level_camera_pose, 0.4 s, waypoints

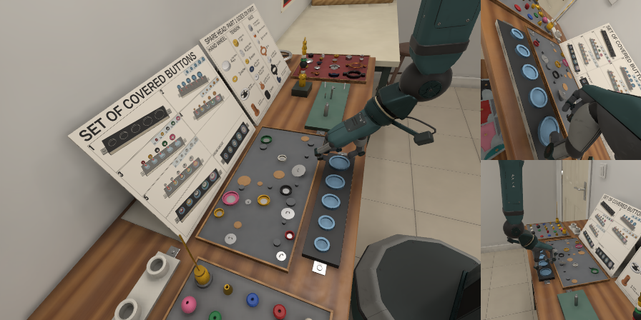R 191 435 443, -1 98 22, -100 0 -3, 29, tips 16 16 108, 16 77 110, 6 43 71. Camera 474, -8 68 73, 99 12 0
R548609361499598522400500497029t500500500i500500500m500500500

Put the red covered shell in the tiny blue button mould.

R527607334496600505400496494019t501506498i501490498m500500503
